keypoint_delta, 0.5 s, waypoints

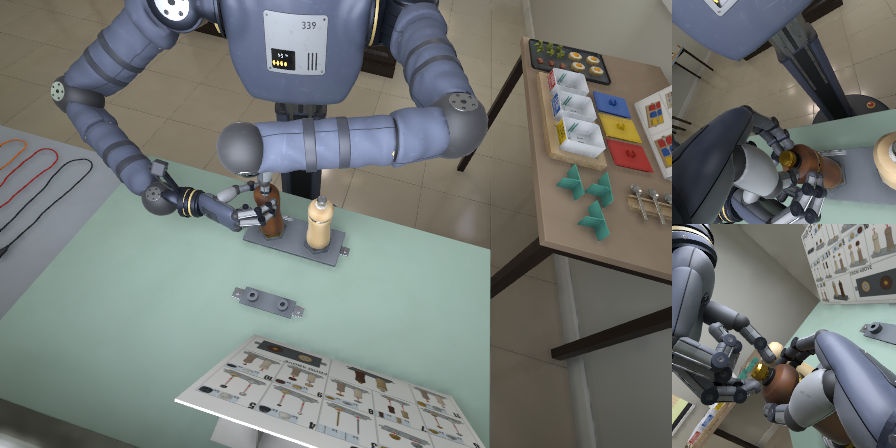R -104 561 439, 86 0 51, 51 -1 -86, 47, tips 15 14 124, 24 75 125, 6 75 125, -10 43 56, -22 41 51. L -102 524 441, 1 100 -1, 17 -1 -99, 24, tips 15 -27 125, 24 -66 125, 6 -66 125, -10 -40 64, -21 -40 58. Base. Camera 711, 7 83 55, 100 -9 0

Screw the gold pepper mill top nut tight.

R500501500507499487492499513t502533492i498483496m500483495r500500500l501499501 L500499500538501526463501476t500500500i500500500m500500500r500500502l501501501 B500500500
